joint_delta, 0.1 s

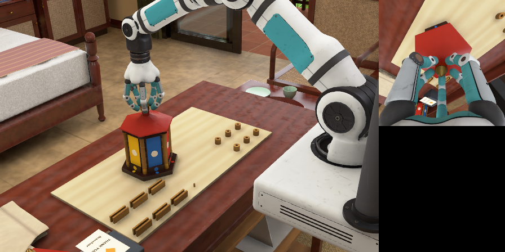R joints 3 46 74 0 61 -171, 693 -37 237, 0 0 -100, -98 21 0, 36, tips 0 -26 146, 24 -8 147, 15 21 146, -15 21 147, -24 -8 146. Torso joints 708. Base. Camera -240 875 875, 56 -67 -49, -78 -62 -4

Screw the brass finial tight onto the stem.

R500500500500500501491t500504500i495502500m497496500r503495500l504501500 B500500500
